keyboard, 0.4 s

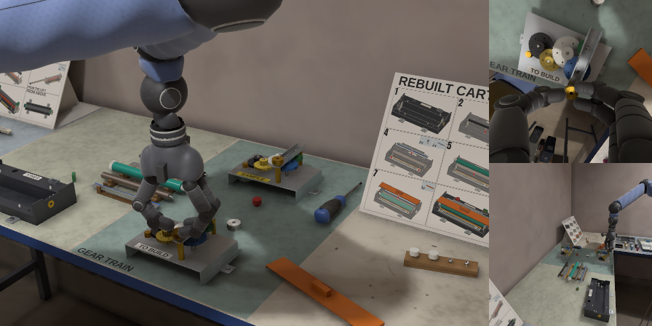R -143 635 1039, 1 100 0, 96 -1 -28, 12, tips 0 -19 158, 15 15 160, -15 17 160. Base. Camera 727, -2 44 90, 100 4 0

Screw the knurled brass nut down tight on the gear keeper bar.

> d1 w1 e41 x12
